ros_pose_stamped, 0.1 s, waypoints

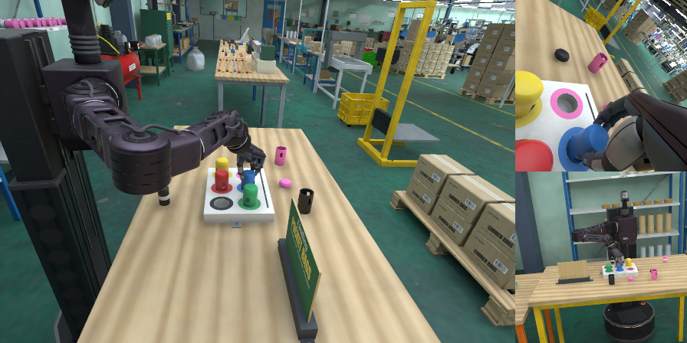R 448 -185 939, 1 0 -100, 86 50 1, 32, tips 11 15 104, 20 60 105, 5 60 105, -9 36 47, -19 35 43. Base. Camera 254 -876 1343, 27 83 -48, 96 -27 7
pose: {position: {x: 0.4475, y: -0.1854, z: 0.9392}, orientation: {x: 0.499, y: 0.867, z: 0.003, w: 0.005}}
gripper: {position: 0.0321}
thumb: {thumb_x: 0.0112, thumb_y: 0.0152, thumb_z: 0.1044}
index: {index_x: 0.0200, index_y: 0.0598, index_z: 0.1053}
middle: {middle_x: 0.0051, middle_y: 0.0602, middle_z: 0.1050}
ring: {ring_x: -0.0087, ring_y: 0.0361, ring_z: 0.0471}
little: {little_x: -0.0188, little_y: 0.0349, little_z: 0.0425}
base: {forward: 0.0000, left: 0.0000, turn_left: 0.000}

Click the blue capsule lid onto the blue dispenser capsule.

pose: {position: {x: 0.4475, y: -0.1854, z: 0.9342}, orientation: {x: 0.501, y: 0.865, z: -0.002, w: 0.001}}
gripper: {position: 0.0172}
thumb: {thumb_x: 0.0156, thumb_y: 0.0500, thumb_z: 0.0923}
index: {index_x: 0.0179, index_y: 0.0423, index_z: 0.1004}
middle: {middle_x: 0.0047, middle_y: 0.0426, middle_z: 0.0984}
ring: {ring_x: -0.0088, ring_y: 0.0363, ring_z: 0.0470}
little: {little_x: -0.0186, little_y: 0.0349, little_z: 0.0424}
base: {forward: -0.0002, left: -0.0001, turn_left: 0.000}
